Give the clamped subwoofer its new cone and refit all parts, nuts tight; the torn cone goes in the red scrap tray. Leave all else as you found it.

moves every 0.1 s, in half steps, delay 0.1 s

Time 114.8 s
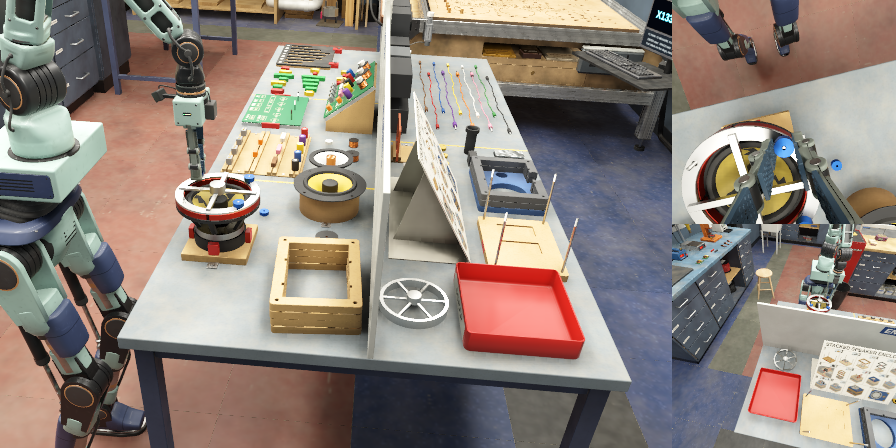C532 R426666575500600501505499600023e367531562

hold
R500500500500500500500
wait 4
R500500500500500500510
hold
hold
hold
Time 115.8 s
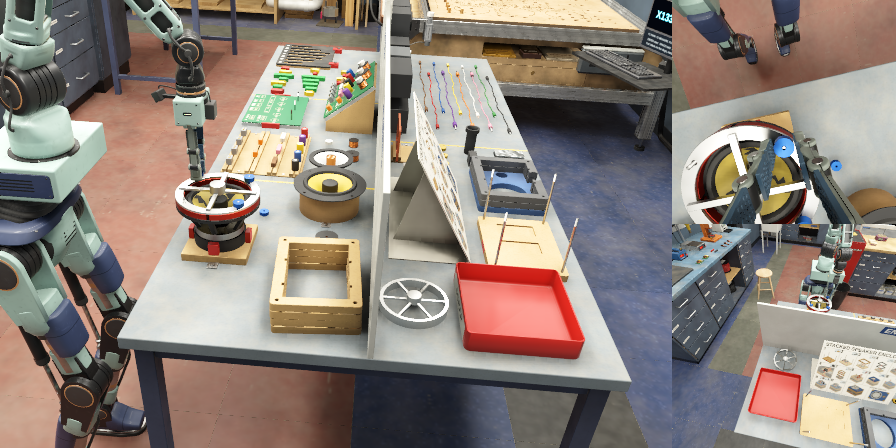C532 R426666575500600501504499600031e367531562

R500500498500526500500
R499500496500570500500
R500500498500600500500
R500500500500612500500
R500500500500616500500
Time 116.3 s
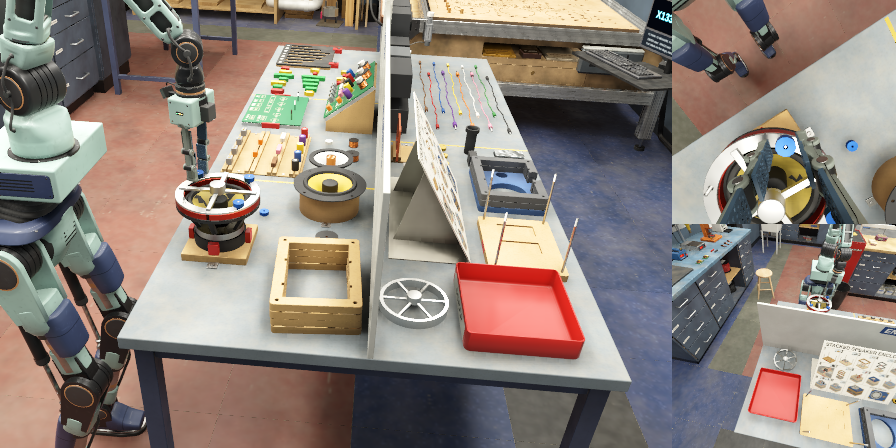C532 R426666574500600500547500588034e366531564

R500500500500616500500
R500500500500616500500
R500500502500618500500
R500500502502618500500
R500500500502618500500
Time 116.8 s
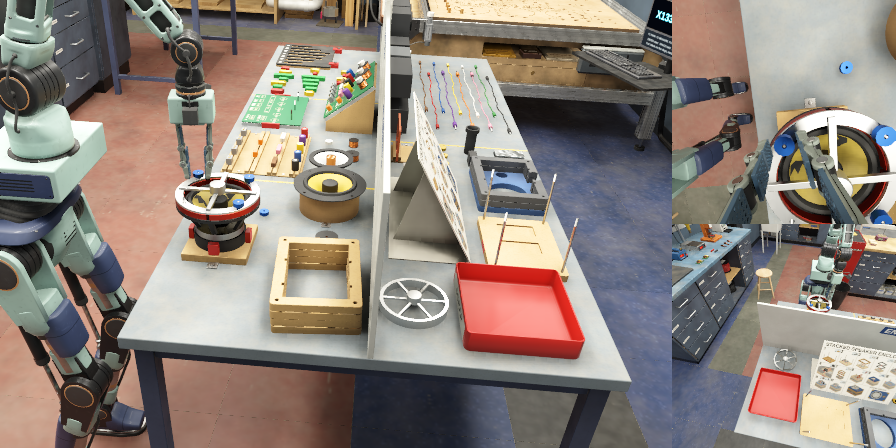C532 R426666574500600500600500498034e366531567

R500500500500618500500
R500500500500618500500
R500498500502616500500
R500500500502618500500
R500500500500618502500
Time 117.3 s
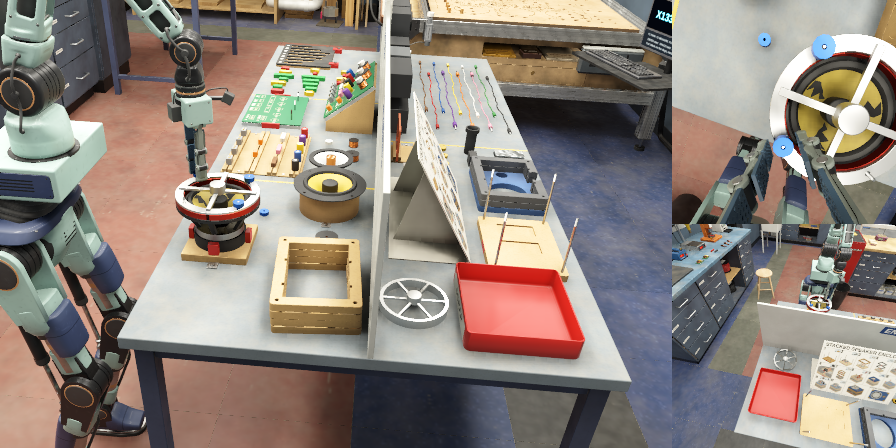C532 R426666574500600500544500410034e366530569

R500500502500618502500
R500500502500616500500
R500500500502616500500
R500500500502618500500
R500500500500618500500
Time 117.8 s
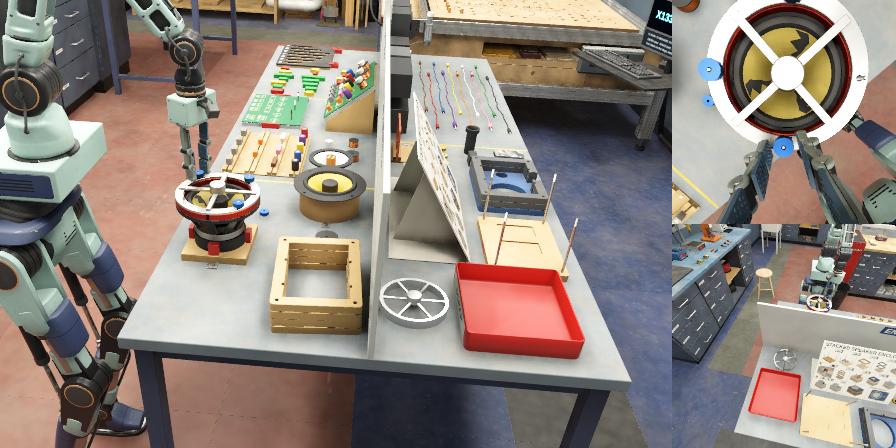C532 R426666574500600500439500421034e366531571

R500500502500616502500
R500500502502616502500
R500500500500618500500
R500500500500618500500
R500500500500618500500
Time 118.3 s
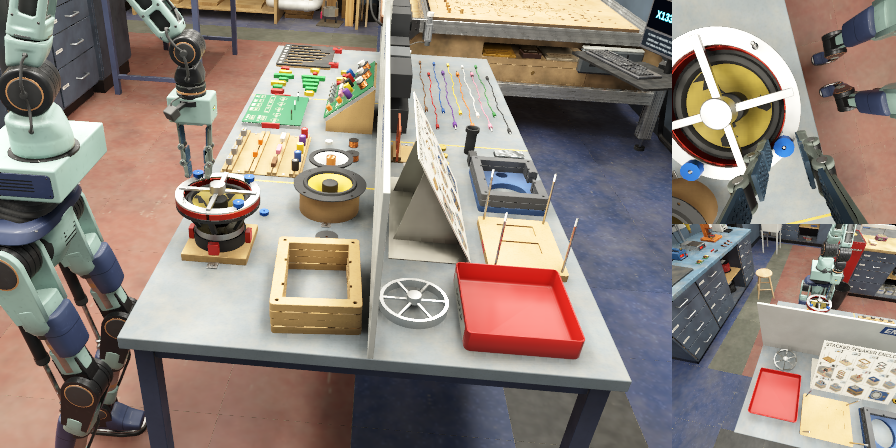C532 R426666574500600500402500520034e366531573

R500500500500618502500
R500500500500598502500
R500500500500554500500
hold
hold
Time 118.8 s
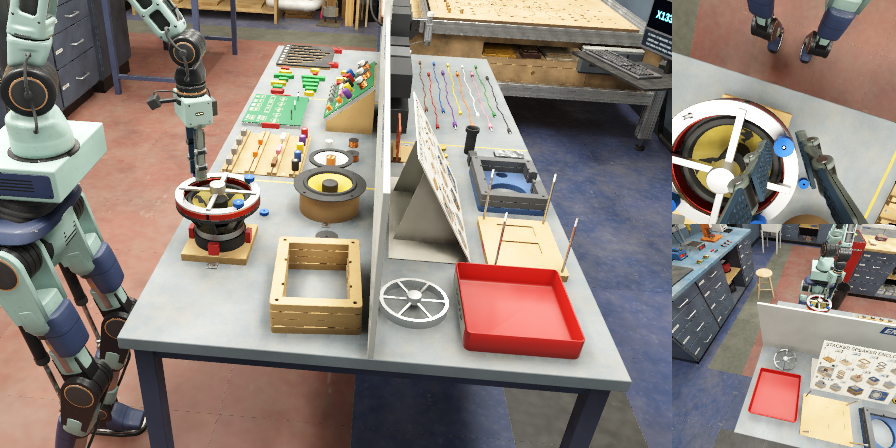C532 R426666574500600500454500589034e366531575

hold
R500500500500500500486
hold
hold
hold
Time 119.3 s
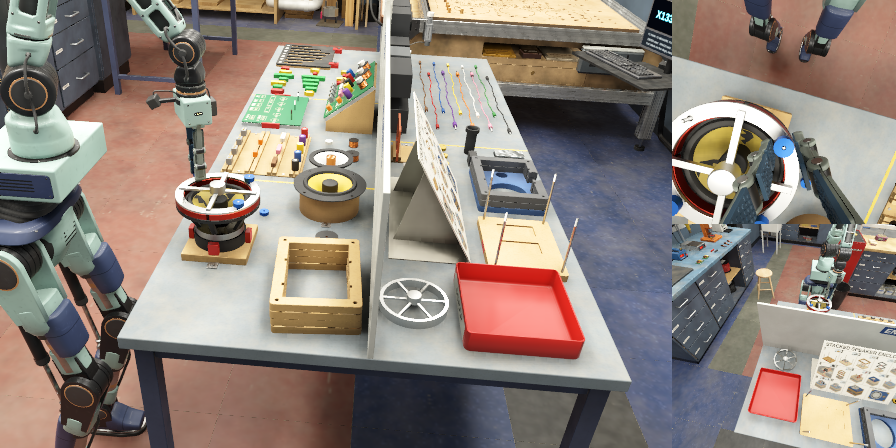C532 R426666574500600500455500589024e366531575

hold
hold
R500500500500480500495
R500500500500436500500
R500500500500400498500
R500500500500384498500
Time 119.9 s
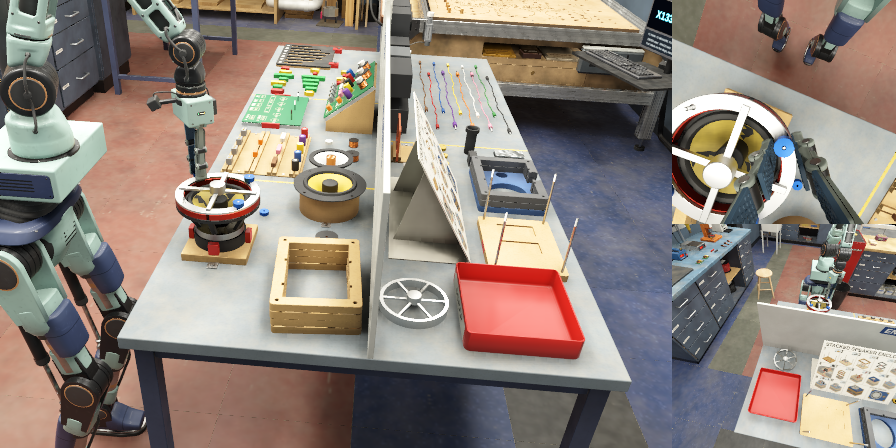C532 R426666574500600500437500578023e366531575

R500500500500382498500
R500500500498384498500
R500500500498382498500
R500500500500384500500
R500500498500382500500
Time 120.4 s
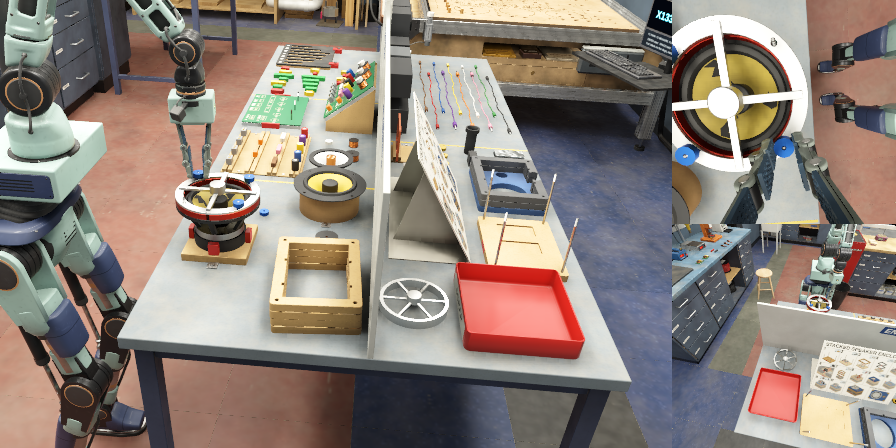C532 R426666574500600500402500480023e366531573

R500500498500382500500
R500500498500382498500
R500500498500382498500
R500500498498382500500
R500500498498384500500
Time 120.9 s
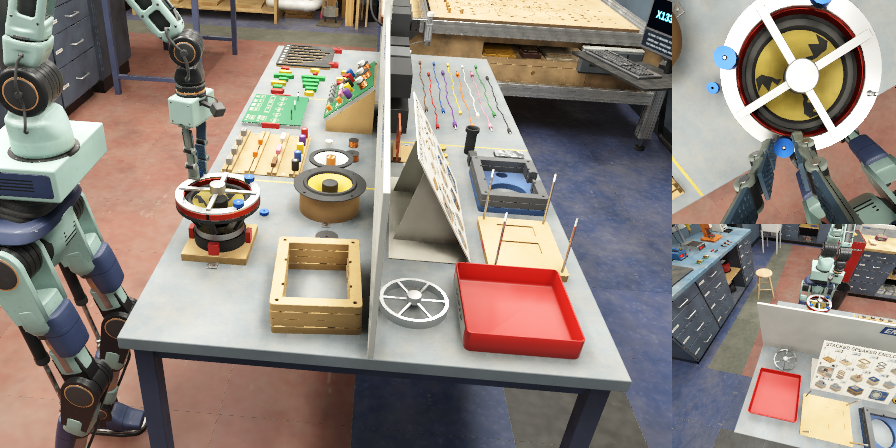C532 R426666574500600500475500403023e366530570

R500500498498384500500
R500500498498384498500
R499500496498382498500
R499500496498384500500
R499500496498382500500
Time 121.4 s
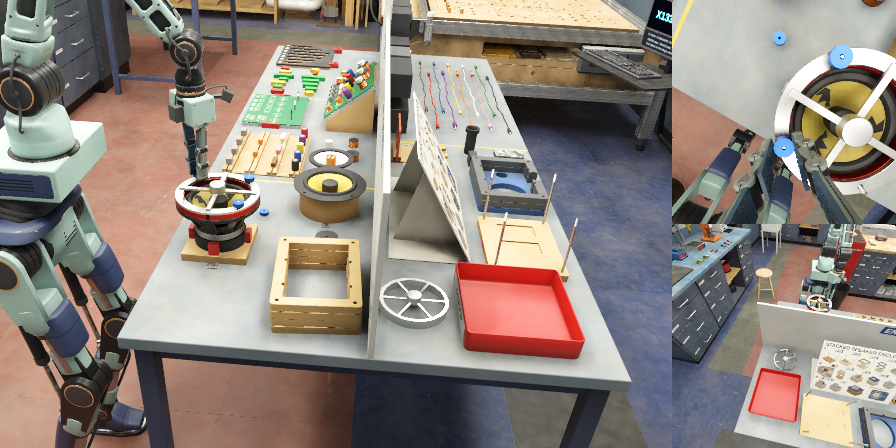C532 R426666574500600500574500433023e366531568

R499500496498382500500
R499500496498384498500
R499500496498384498500
R499500496498382500500
R499500496498382500500
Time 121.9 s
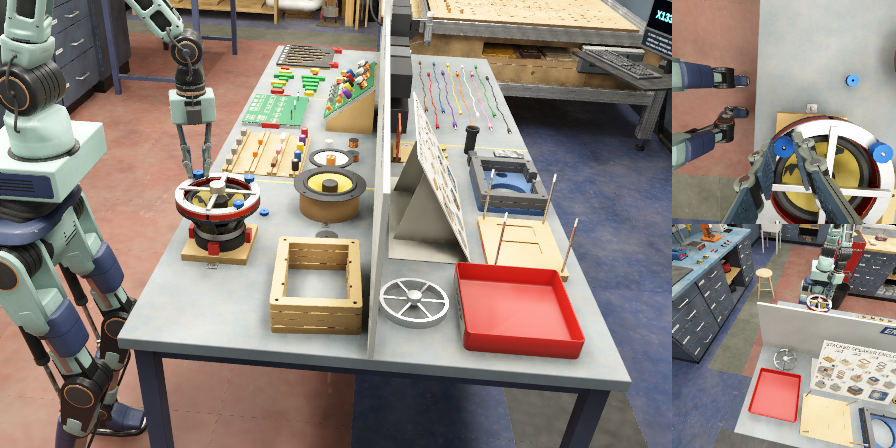C532 R426666575500600500597500526023e366531566

R499500496498382500500
R499500494498384500500
R499500494498402500500
R499500496498448500500
R499500496498484500500
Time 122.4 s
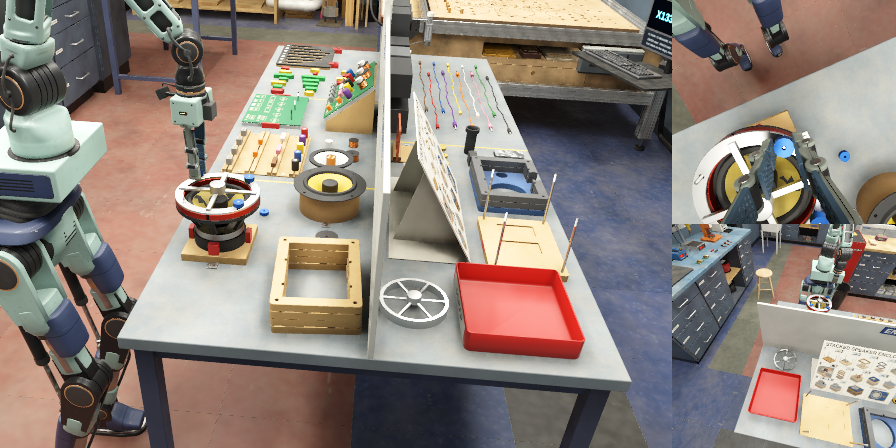C532 R426666575500600500522500598023e366531563

hold
hold
R500500500500500500500
hold
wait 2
R500500498500500500510
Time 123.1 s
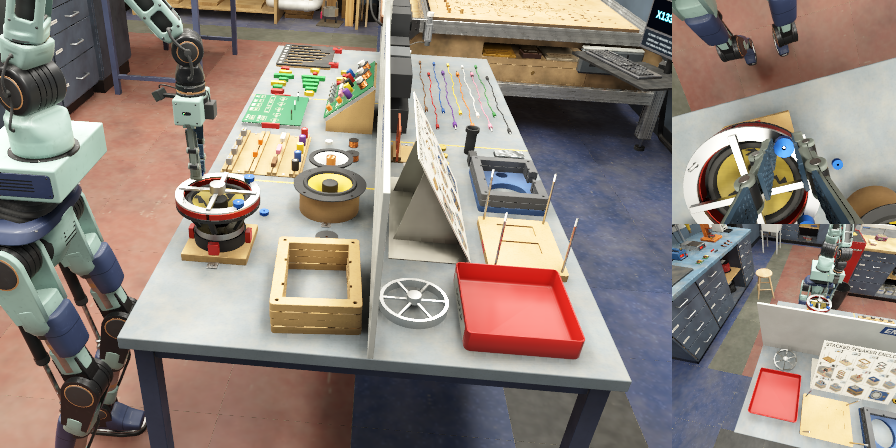C532 R426666575500600500507500600023e366531563

hold
R500500500
hold
R500500500500512500500
R500500498500556500500
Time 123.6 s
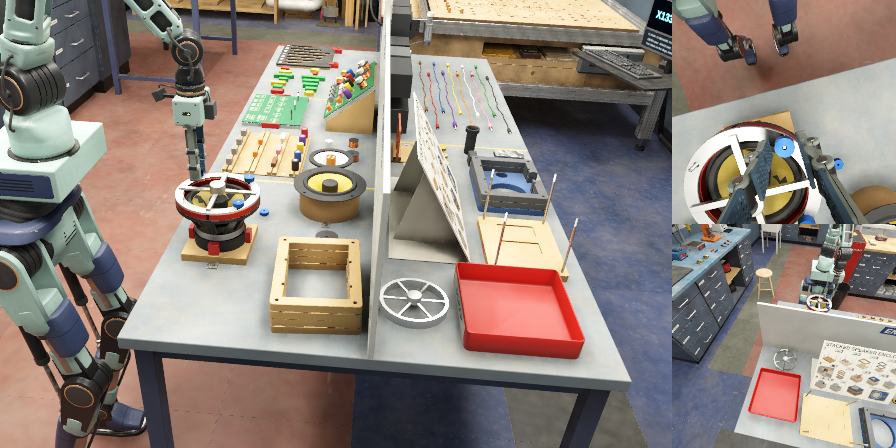C532 R426666575500600500507500600034e366531563

R500500498500598500500
R500500500500614500500
R500500500500618500500
R500500500500618500500
R500500500500618500500
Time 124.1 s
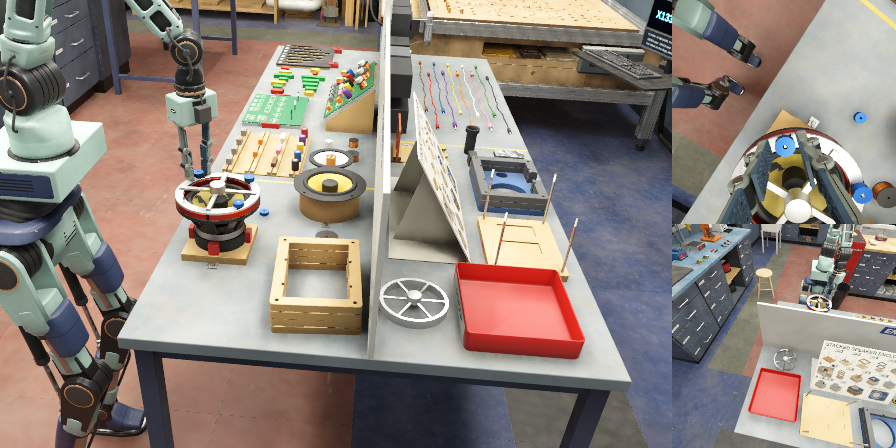C532 R426666574500600500578500562034e366531565

R500500500500618500500
R502500502502616500500
R502500502502616500500
R500500500500616500500
R500500500500618500500
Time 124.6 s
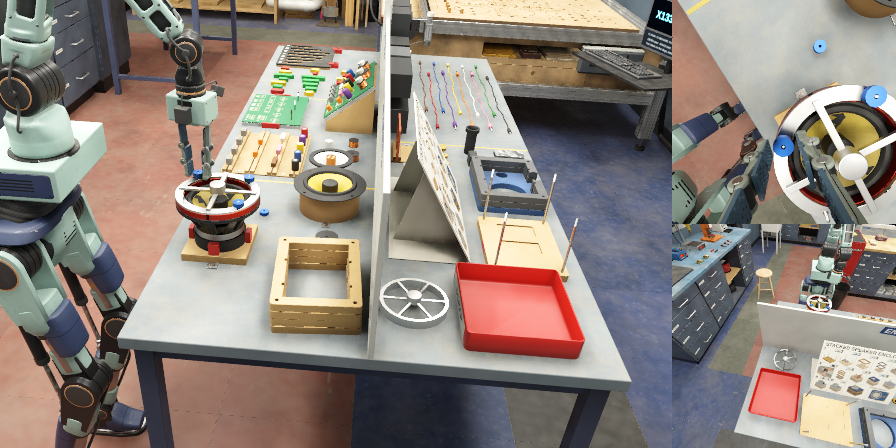C532 R426666574500600500591500458034e366531568

R500500500500618500500
R500500500502618500500
R500500500502618500500
R500500500500618502500
R500500500500618502500
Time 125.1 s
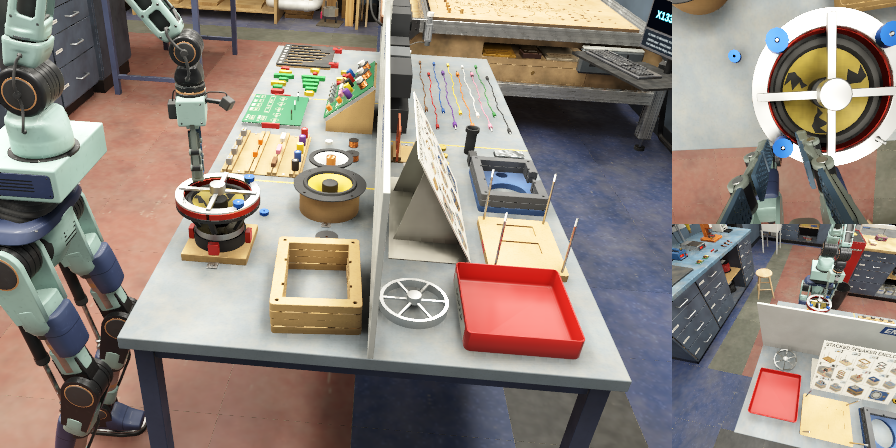C532 R426666574500600500503500400034e366530570

R500500500502618500500
R498500500502616500500
R500500500500616500500
R500500502500618502500
R500500502500616502500
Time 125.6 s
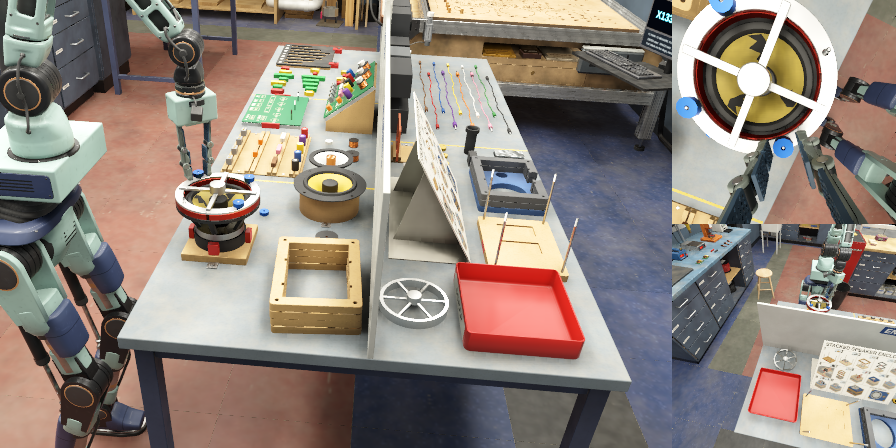C532 R426666574500600500412500453034e366530572

R500500500500616500500
R500500500500616500500
R500500500502618500500
R500500500502618500500
R500500500500606502500
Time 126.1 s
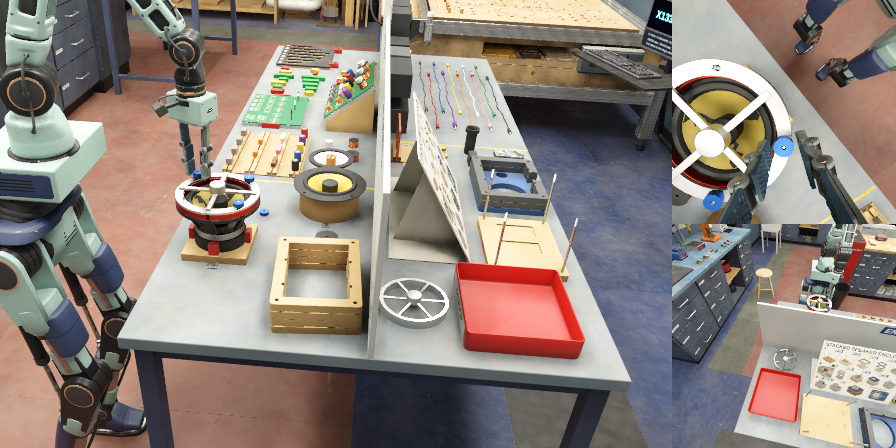C532 R426666574500600500419500558034e366531574

R500500500500564502500
R500500500500520500500
hold
hold
R500500500500500500486
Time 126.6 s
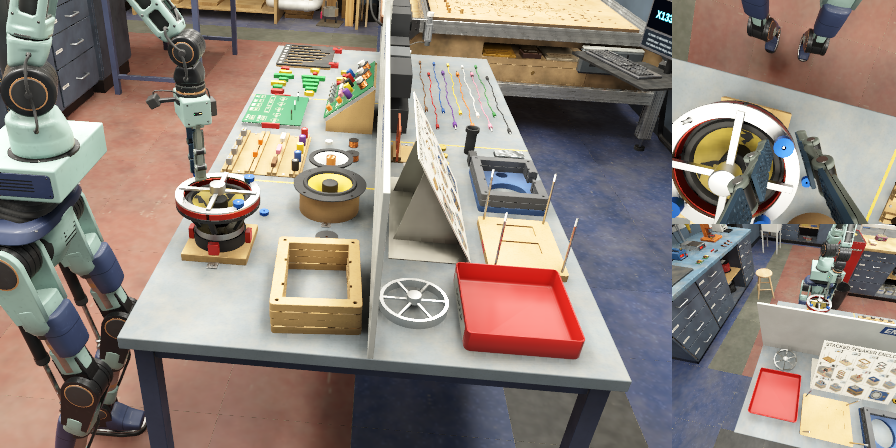C532 R426666574500600500457500590034e366531576

hold
hold
hold
hold
hold
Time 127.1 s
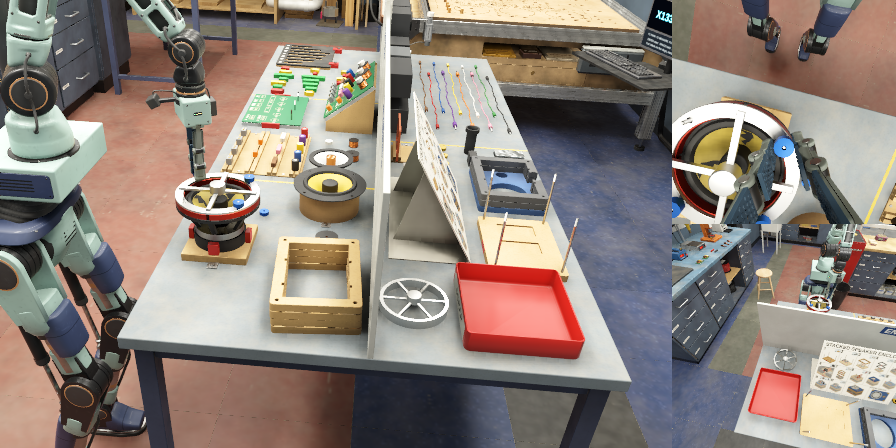C532 R426666574500600500457500590024e365531575

R500500500500488500495
R500500500500446500500
R500500500500404500500
R500500500498386498500
R500500500500382498500
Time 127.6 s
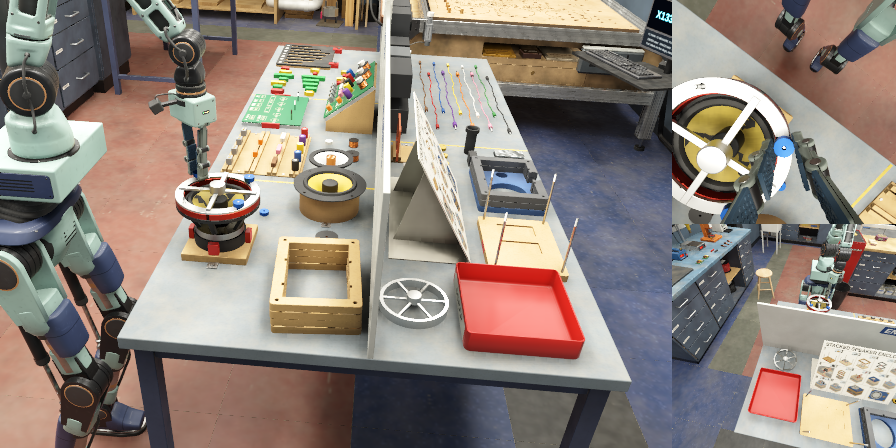C532 R426666574500600500419499559023e366531575

R500500500500384498500
R500500500500384498500
R500500498498382498500
R500500498498382498500
R500500498500384500500
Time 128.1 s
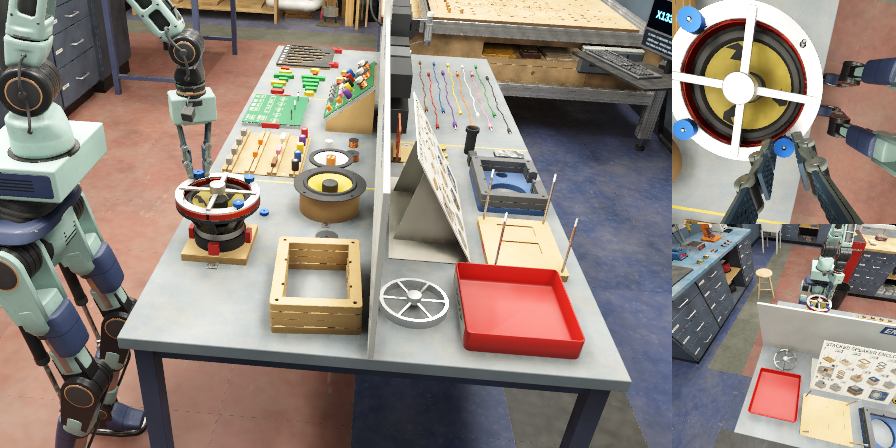C532 R426666574500600500407500464023e366530573

R500500498500384500500
R500500498498382500500
R500500498498382498500
R500500498500384500500
R500500498498382500500
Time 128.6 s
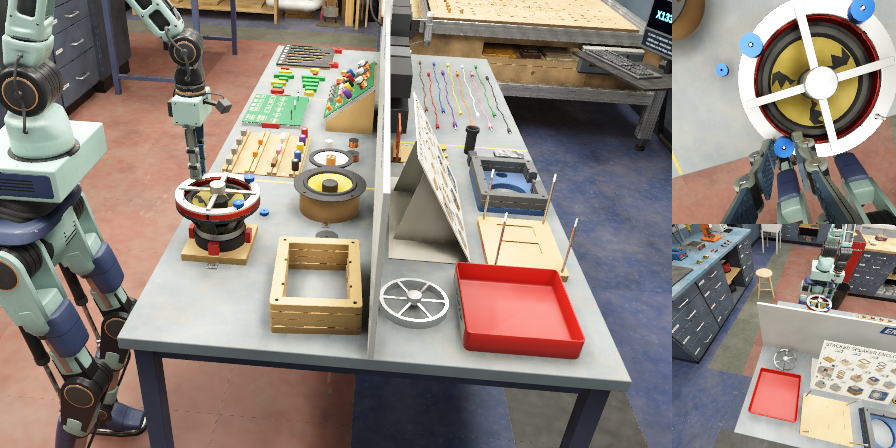C532 R426666574500600500500500400023e366530570

R500500498498382500500
R499500496498382500500
R499500496498384500500
R499500496498384498500
R499500496498382498500
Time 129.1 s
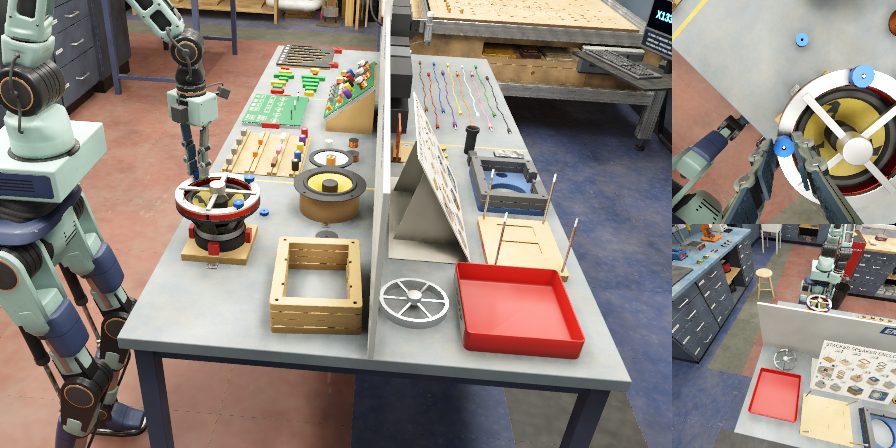C532 R426666574500600500590500456023e366531568

R499500496498382500500
R499500496498382500500
R499500496498384500500
R499500496498384500500
R499500494498382500500
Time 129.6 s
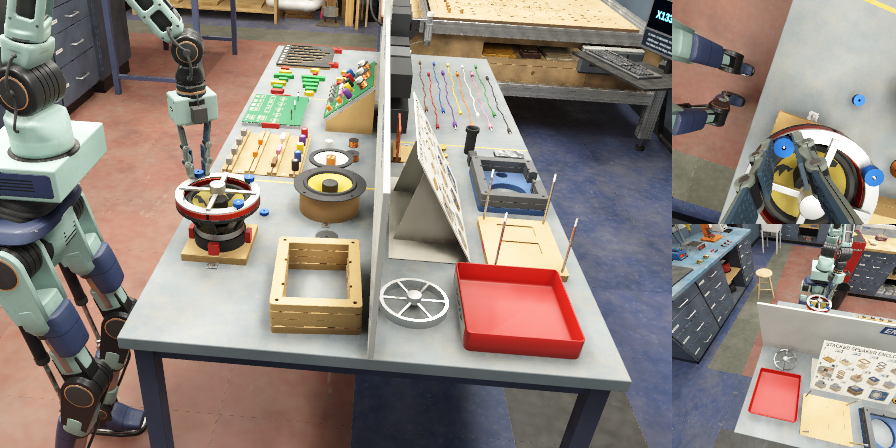C532 R426666575500600500586500551023e366531566

R499500494498384500500
R499500494498394500500
R499500494498436500500
hold
hold
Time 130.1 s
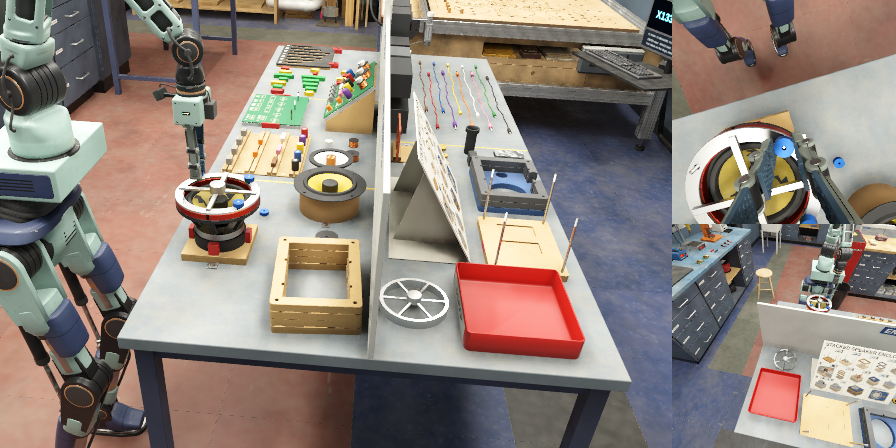C532 R426666575500600500508500600023e366531563

R500500498500500500500
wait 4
R500500500500500500500
hold
hold
hold
R500500500500500500510
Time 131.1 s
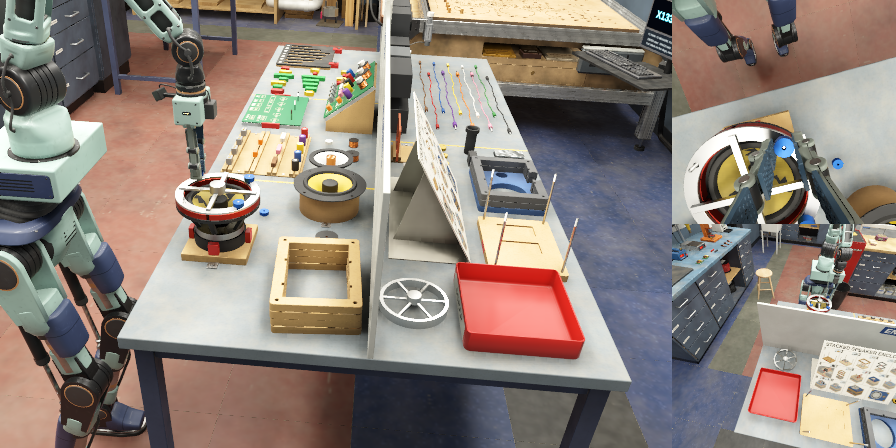C532 R426666575500600501507500600023e366531563

hold
hold
hold
R500500500500516500500
R500500498500556500500
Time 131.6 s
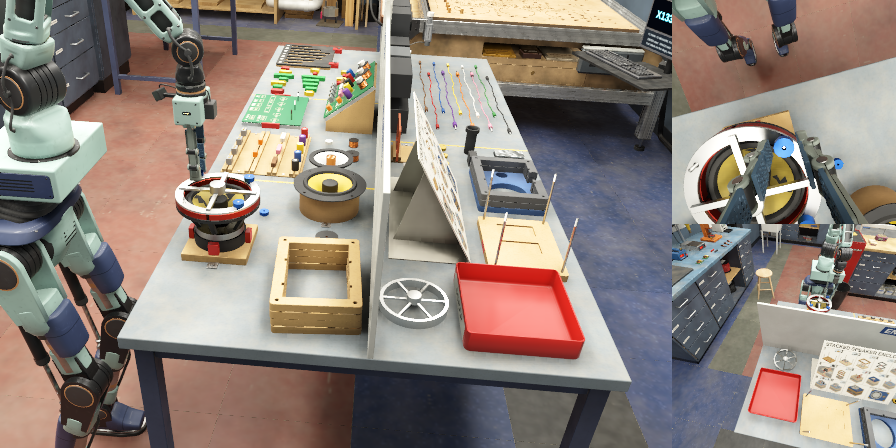C532 R426666575500600500509500600034e366531563

R499500496500592500500
R500500498500606500500
R500500500500606500500
R500500500500608500500
R500500500500608500500
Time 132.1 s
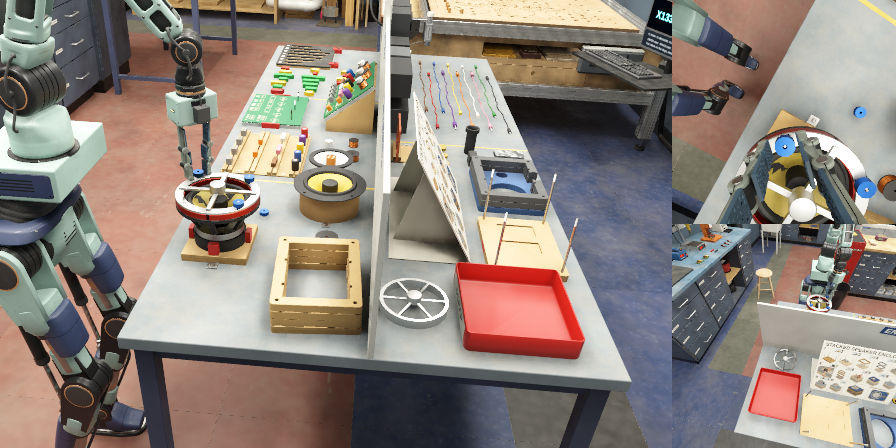C532 R426666574500600500582500557034e366531565

R500500500500608500500
R500500502500608500500
R500500502500608500500
R502500500502608500500
R502500500502608500500
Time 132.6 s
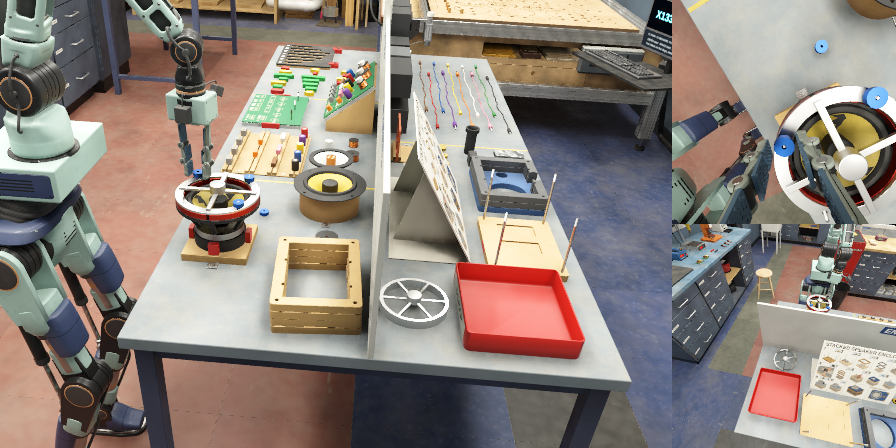C532 R426666574500600500592500460034e366531568

R500500500500608500500
R500500500500606500500
R500500500500608500500
R500500500502608502500
R500500502502608502500
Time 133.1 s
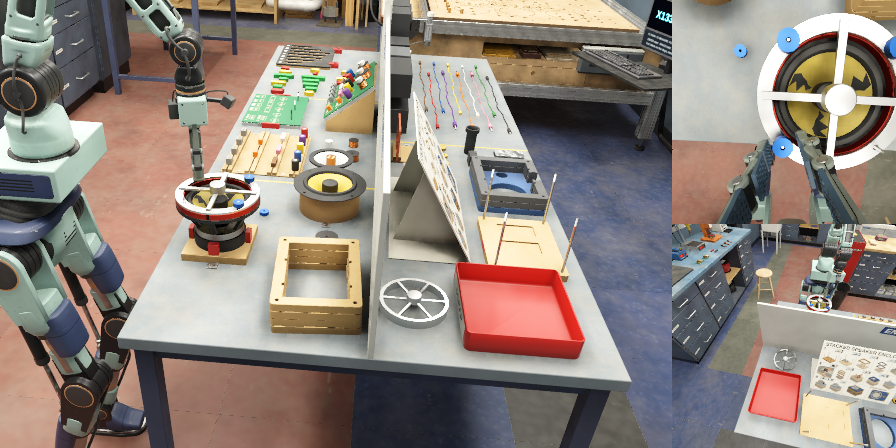C532 R426666574500600500514500401034e366530570

R500500500500608500500
R498500500500592500500
R498500500500554500500
hold
hold
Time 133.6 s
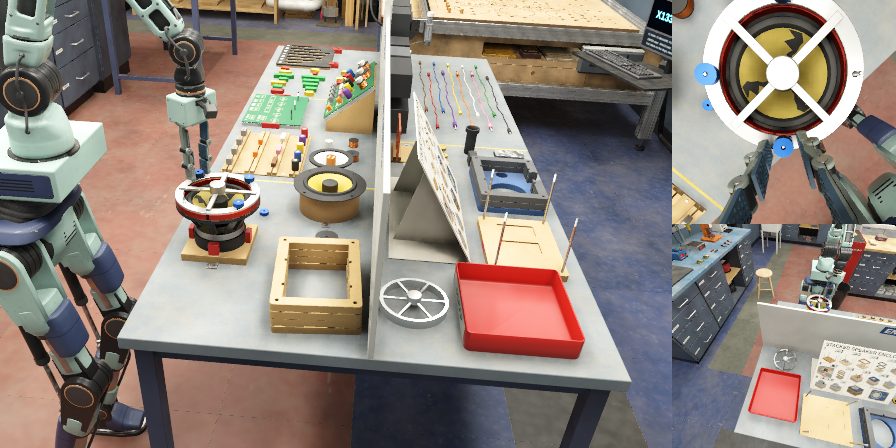C532 R426666574500600500443500418034e366530571

R500500500500500500486
hold
hold
hold
R500500500500498500500
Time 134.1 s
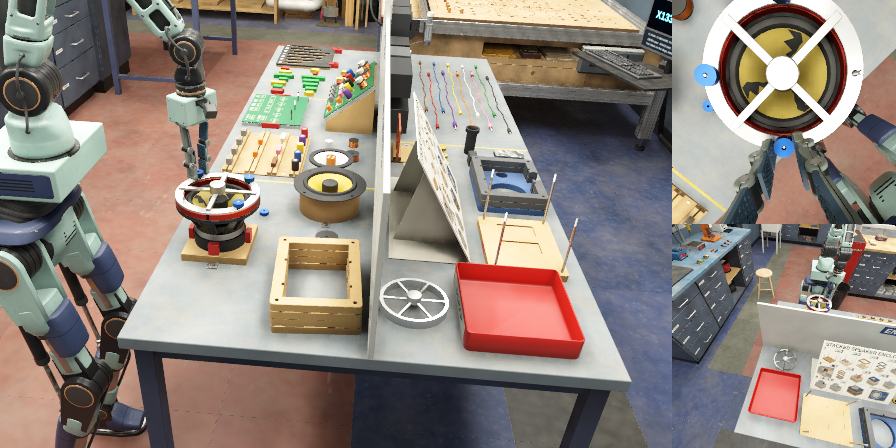C532 R426666574500600500442500418024e366530571

R500500498500466500495
R500498498500420500500
R500498498500394500500
R500498498498388500500
R500498498498388498500
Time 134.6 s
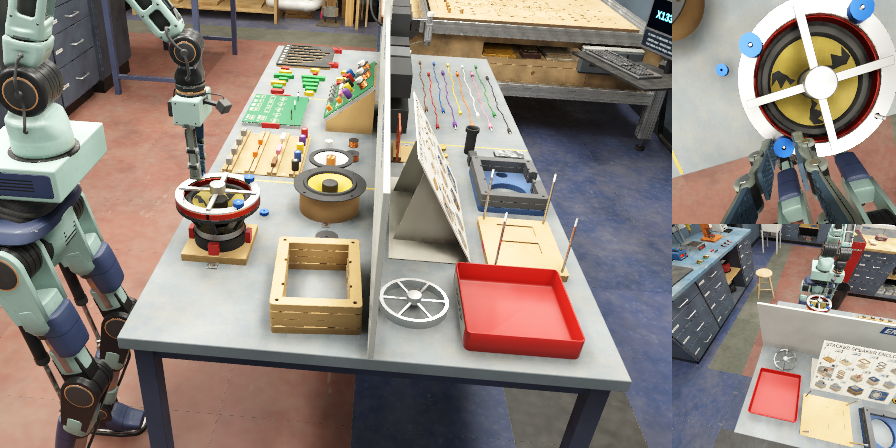C532 R426666574500600500489500401023e366530570

R500498498500386500500
R500498498498388500500
R500498498498386498500
R500498498498388498500
R499498496498388500500
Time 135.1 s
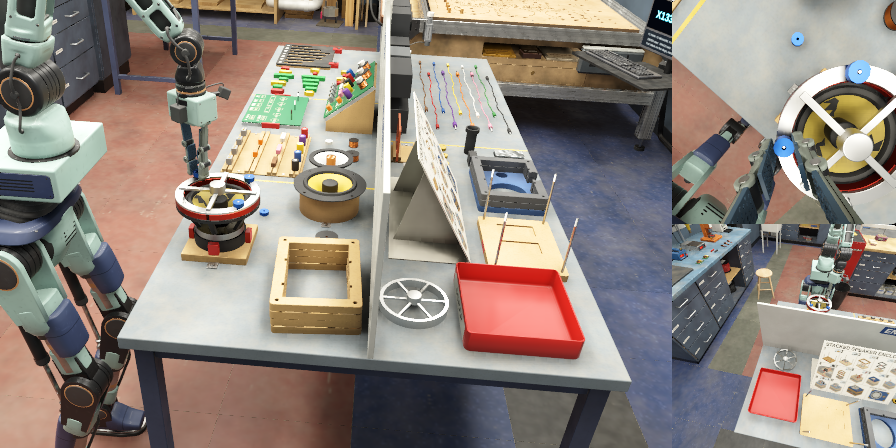C532 R426666574500600500581500442023e366530568

R499498496498388500500
R499496496498388500500
R499496496498386500500
R500496498500386500500
R499498496500388500500
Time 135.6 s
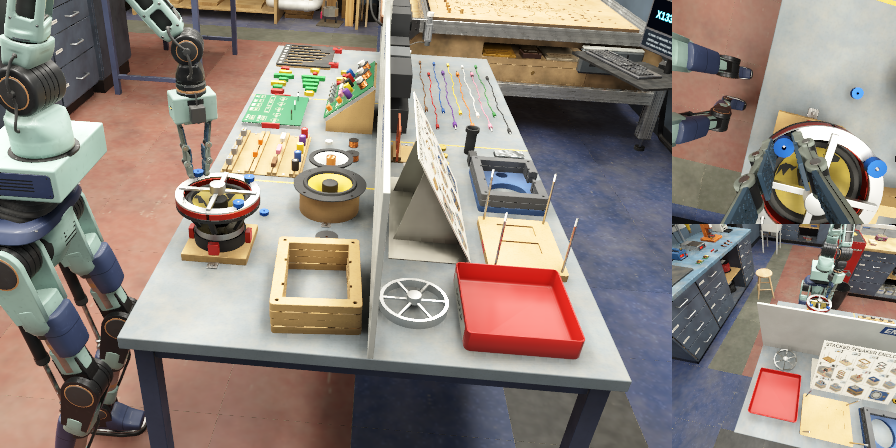C532 R426665574500600500585500553023e366531566

R499500496498390500500
R499500496498422498500
R499500496500468500500
hold
R499500496498500500500
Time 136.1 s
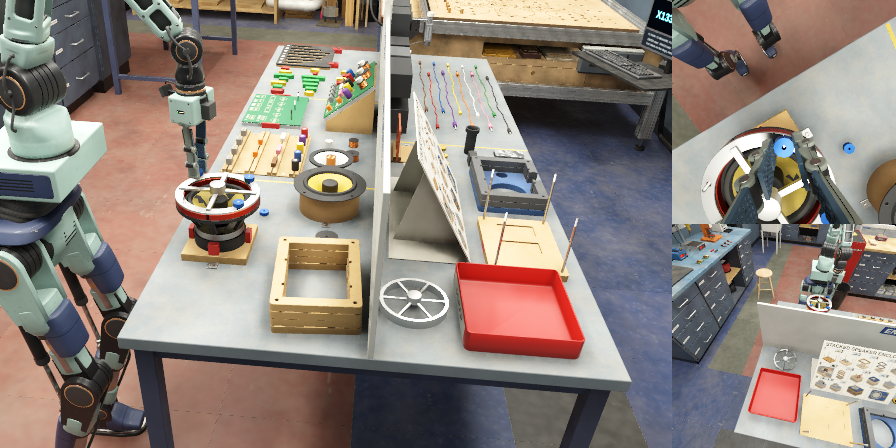C532 R426665574500600501533499594023e366531564

hold
hold
R499480496
R500462500500506500500
R511462512500526500500
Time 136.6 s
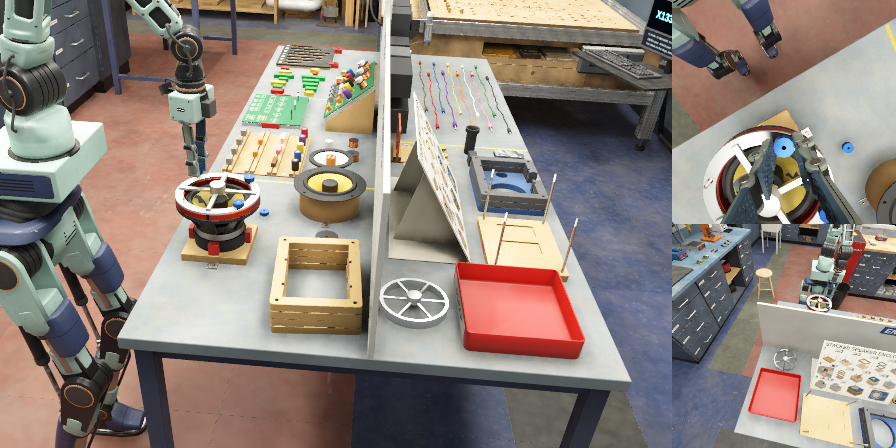C532 R426664574500600500533500594023e364530565

R522478528500550500500
R538490545500574502500
R547494555500588500500
R550498561500596500500
R550500563502600500500
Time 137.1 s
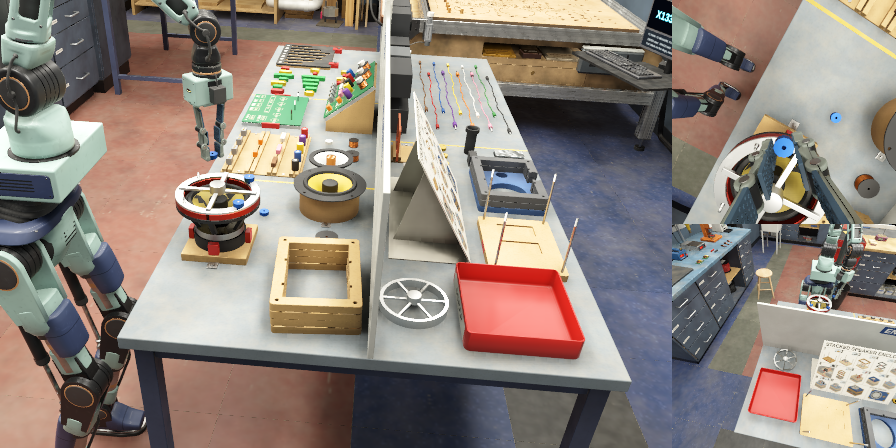C532 R433658583500600500576501565023e367531567

R553500564502602498500
R552498562502602498500
R552502562502602498500
R552508562502602500500
R550520561502602500500
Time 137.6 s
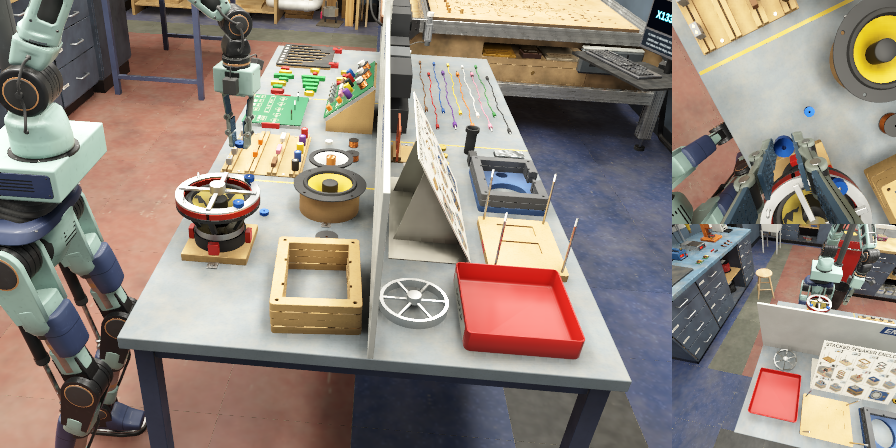C532 R449659602500600500594500467023e380536574

R547530557502602500500
R541544550502602500500
R535556542502600500500
R529566533500600498500
R524572528500602498500
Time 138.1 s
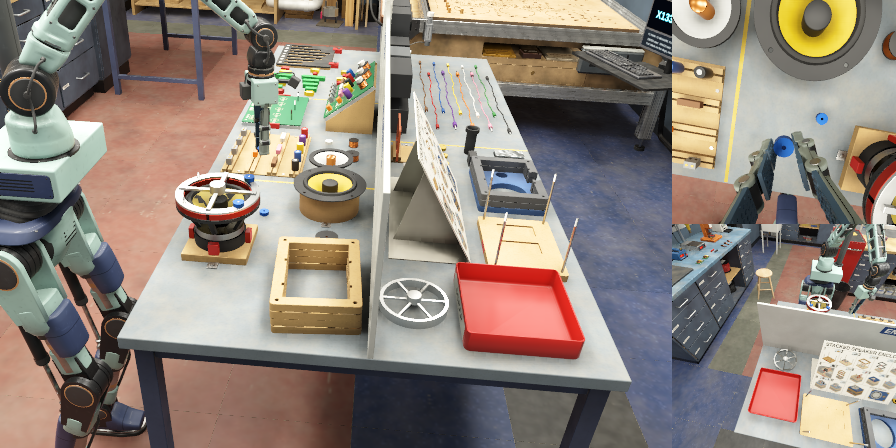C532 R460670615499600500528500404023e394546586

R517576521502602500500
R511578514502602500500e524544554
R508576507500598500500
R503574505500590500500
R502566502500558498500
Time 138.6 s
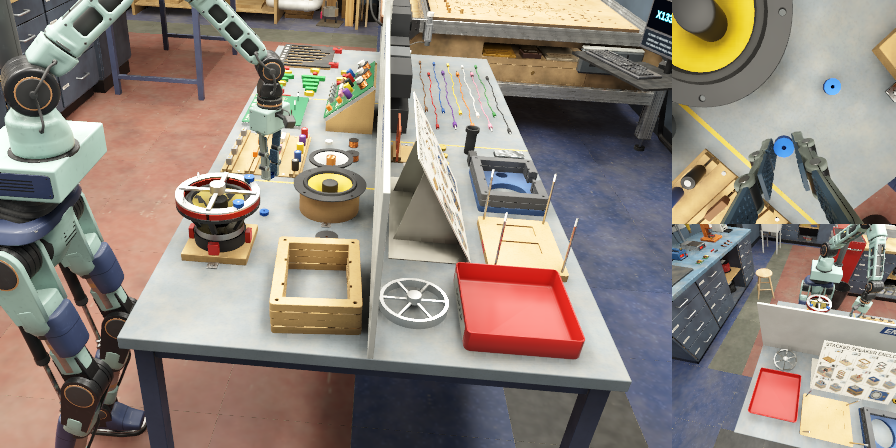C532 R464691619499600500439499421023e402558601

R500556500500528498500
R500540500
R500526500
hold
R500502500
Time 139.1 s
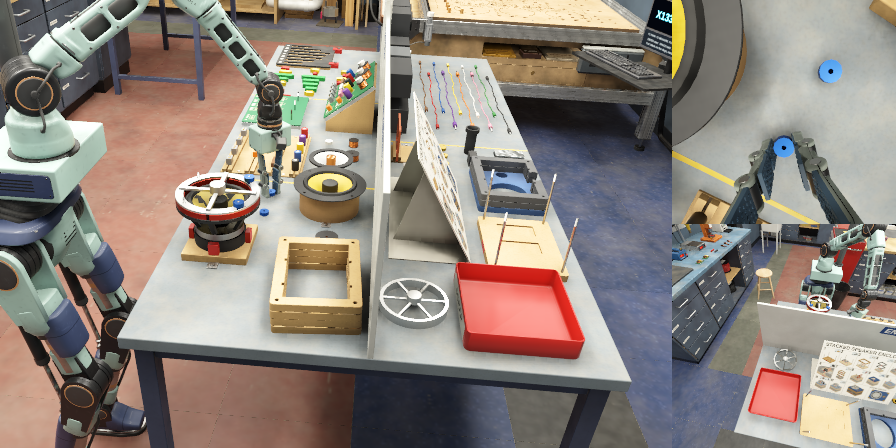C532 R464703620500600500424500435023e406566606

hold
hold
R500500500500500500516
hold
hold
hold
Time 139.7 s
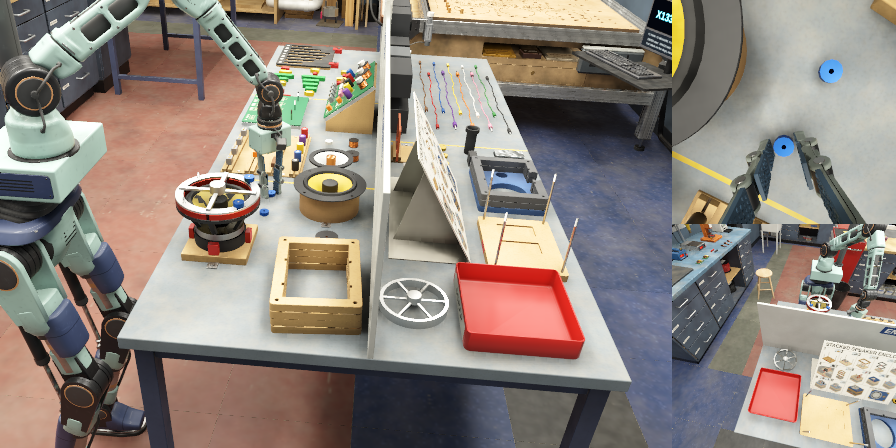C532 R464703620500600500424500435029e407566606

hold
hold
R500492500
R500478500
R500454498500514500500
R497428497500536500500
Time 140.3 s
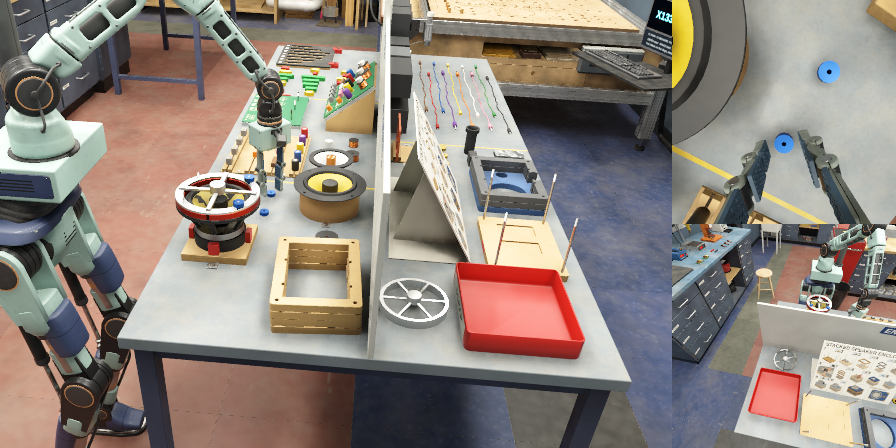C532 R464700620500600500423500436040e406565606

R496406493500558502500
R495392485500572502500
R495388468500578502500
R492392451500582502500
R487410429500582502500
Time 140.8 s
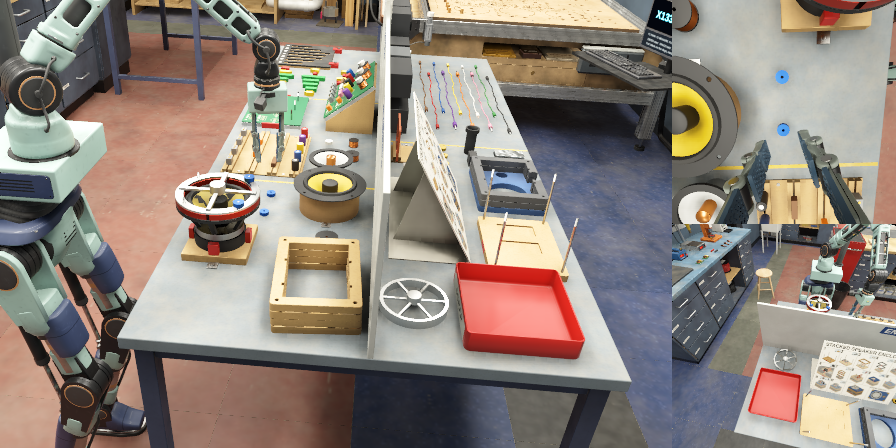C532 R463672614500600500400500492040e393552604

R485432409500582502500
R483456393500580502500
R483480383498580502500
R482496387498576502500
R485502399500568502500
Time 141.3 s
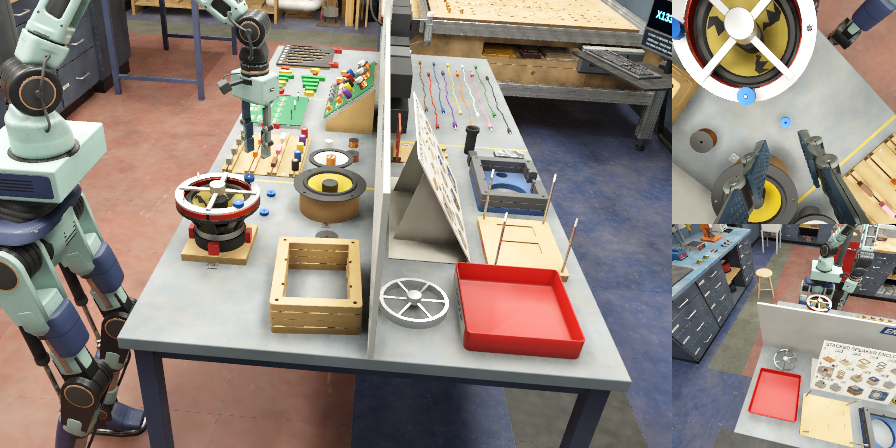C532 R458658587500600500423500564040e383542596

R487504421500554502500
R492506444498538500500
R496506470498522500500
R498504490
hold
